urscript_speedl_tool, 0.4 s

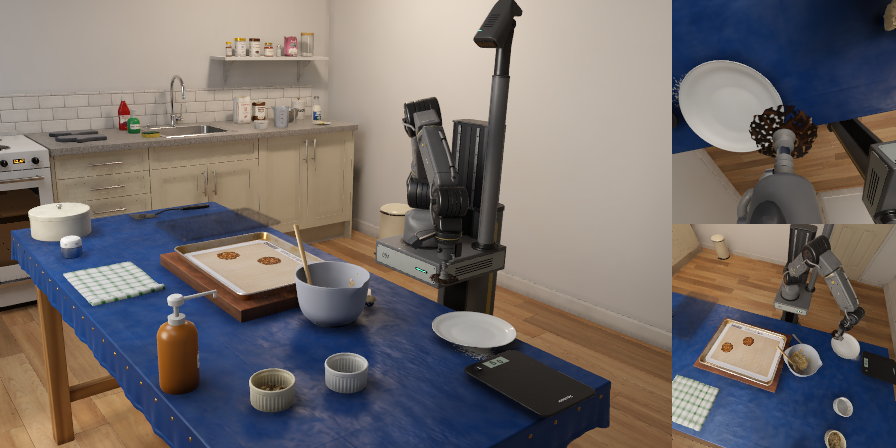R 282 570 1494, 0 100 1, -61 -1 79, 0. Base. Camera 1538, 1 28 96, 100 -2 0

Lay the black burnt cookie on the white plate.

speedl(in_tool([-0.008, -0.206, 0.068, 0.00, 0.00, 0.00]), a=5)
rq_move(255)
set_base([0.000, 0.000, 0.000])
